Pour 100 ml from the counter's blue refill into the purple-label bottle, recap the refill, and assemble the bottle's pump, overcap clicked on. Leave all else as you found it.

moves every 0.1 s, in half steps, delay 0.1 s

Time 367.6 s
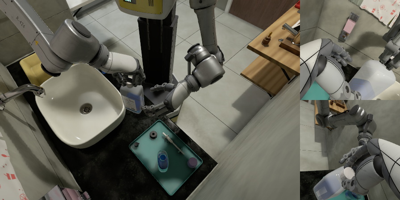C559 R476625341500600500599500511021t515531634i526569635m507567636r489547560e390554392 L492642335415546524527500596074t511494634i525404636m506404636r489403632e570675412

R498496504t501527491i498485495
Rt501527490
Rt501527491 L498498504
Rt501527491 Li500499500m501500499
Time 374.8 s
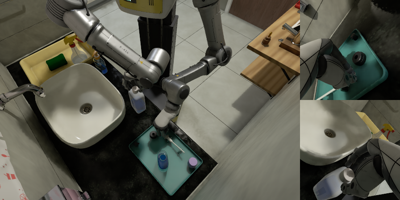C559 R473673369500600500408500539038t514524634i526577635m507578636r489544571e432578380 L505710328511596473573511567000t517458634i518444636m507453576r489456568e579673419

hold
R498498498
R498500496
hold
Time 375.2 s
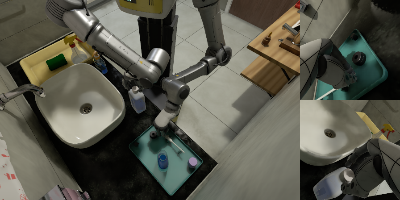C559 R473673368500600500408500539038t514524634i526577635m507578636r489544571e431578380 L505710328511596473573511567000t517458634i518444636m507453576r489456568e579673419

hold
hold
L504524504
L502518504
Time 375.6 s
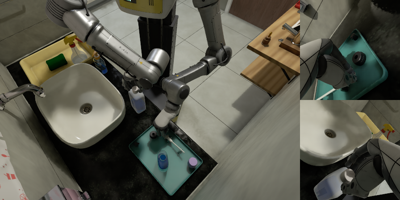C559 R473673368500600500408500539038t514524634i526577635m507578636r489544571e431578380 L505710328511596473573511567000t517457634i518444636m507453576r489456568e579673419

L502510502
L500500502
L500494504
L498492504
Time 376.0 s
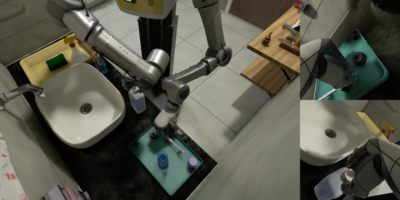C559 R473674368500600500408500539038t514524634i526577635m507578636r489544571e431578380 L505709328511596474573510568000t517457634i518445636m507453576r489456568e579673419

L498496506t501492498
L498504506t501492498i501507498
L500512504t501491497i501508497m500500501
L502516502t501491497i501508497
